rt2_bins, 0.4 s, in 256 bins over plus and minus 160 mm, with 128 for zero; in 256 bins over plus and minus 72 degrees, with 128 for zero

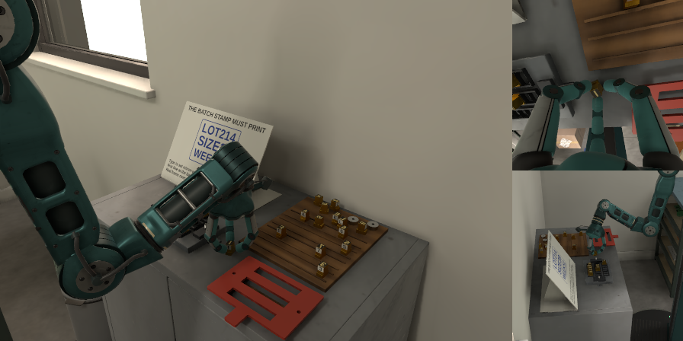R 410 79 927, 1 8 -100, -42 -90 -8, 23, tips 0 -20 153, 17 10 153, -17 10 153. Base. Camera 89 -520 1426, 49 76 -43, 84 -54 0

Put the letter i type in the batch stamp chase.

0 128 128 128 128 128 128 254 128 133 128 123 126 128 132 126 128 128 128 128
